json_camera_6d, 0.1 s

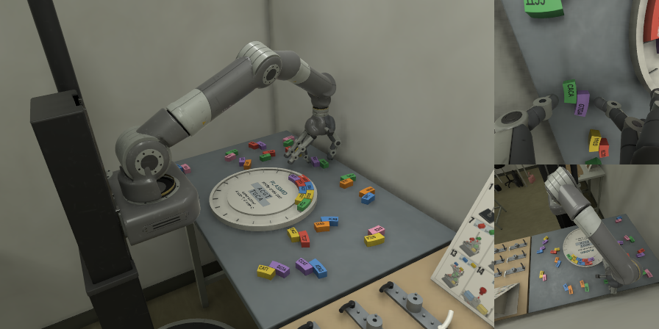R 283 -32 1467, 6 89 46, -98 14 -14, 64, tips 0 -45 176, 30 125 157, 0 43 178, -30 122 159. Base. Camera 720, -9 -88 -47
{"arm": {"position": [0.283, -0.032, 1.467], "rotation": [0.187, 0.443, -0.877, -0.980, 0.142, -0.138], "gripper": 0.064, "thumb": [0.000, -0.045, 0.176], "index": [0.030, 0.125, 0.157], "middle": [0.000, 0.043, 0.178], "ring": [-0.030, 0.122, 0.159]}, "base": [0.000, 0.000, 0.000]}

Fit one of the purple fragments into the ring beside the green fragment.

{"arm": {"position": [0.283, -0.025, 1.470], "rotation": [0.188, 0.444, -0.876, -0.980, 0.143, -0.138], "gripper": 0.057, "thumb": [0.000, -0.040, 0.176], "index": [0.030, 0.125, 0.157], "middle": [0.000, 0.039, 0.178], "ring": [-0.030, 0.126, 0.156]}, "base": [0.000, 0.000, 0.000]}
